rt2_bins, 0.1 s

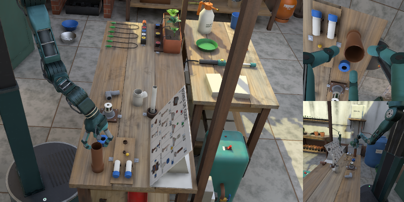R 157 -507 184, -1 0 -100, -71 70 0, 62, tips 0 -40 153, 34 20 153, -34 20 153. Base. Camera -169 -1426 1253, 41 64 -65, 87 -48 7

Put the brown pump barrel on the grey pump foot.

0 128 128 121 128 128 128 146 128 128 128 128 128 128 128 128 128 128 128 128
